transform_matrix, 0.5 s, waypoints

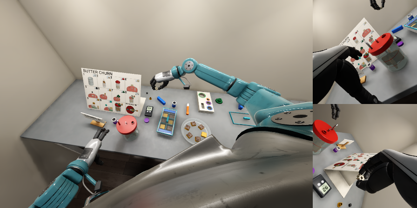R 506 -244 236, 32 18 -93, 37 88 30, 14, tips 15 31 124, 23 61 125, 6 60 125. L 339 121 143, 33 -17 -93, -82 44 -37, 96, tips 16 25 116, 21 -119 116, 4 -119 117. Base. Head -27 51. Camera 90 -34 664, 56 -28 -78, -45 -89 0
right matrix: -0.870 0.375 0.319 0.506 0.444 0.878 0.180 -0.244 -0.212 0.299 -0.930 0.236; gripper: 0.014; thumb: 0.015 0.031 0.124; index: 0.023 0.061 0.125; middle: 0.006 0.060 0.125
left matrix: -0.470 -0.818 0.332 0.339 -0.883 0.437 -0.173 0.121 -0.004 -0.374 -0.927 0.143; gripper: 0.096; thumb: 0.016 0.025 0.116; index: 0.021 -0.119 0.116; middle: 0.004 -0.119 0.117
base: 0.000 0.000 0.000
head: -0.463 0.898

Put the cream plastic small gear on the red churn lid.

right matrix: -0.983 -0.113 0.145 0.461 -0.092 0.985 0.143 -0.133 -0.159 0.128 -0.979 0.237; gripper: 0.001; thumb: 0.015 0.043 0.121; index: 0.023 0.057 0.123; middle: 0.006 0.053 0.122
left matrix: -0.470 -0.818 0.332 0.339 -0.882 0.437 -0.174 0.121 -0.003 -0.375 -0.927 0.143; thumb: 0.015 0.026 0.115; index: 0.021 -0.120 0.116
